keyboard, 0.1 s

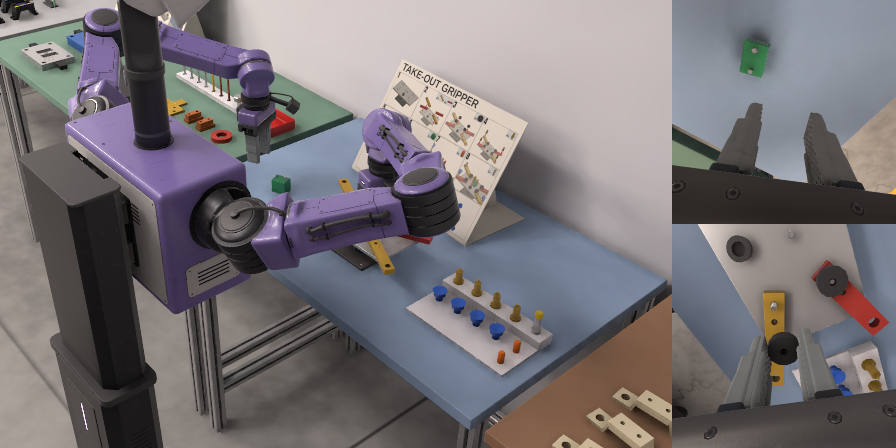R 106 954 1419, 0 100 0, 90 0 44, 27. L -169 967 1727, 1 100 0, -41 0 -91, 40. Base. Camera 1938, 1 56 83, 100 -1 0

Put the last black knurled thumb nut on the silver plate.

R> a4 w4 q6 x27
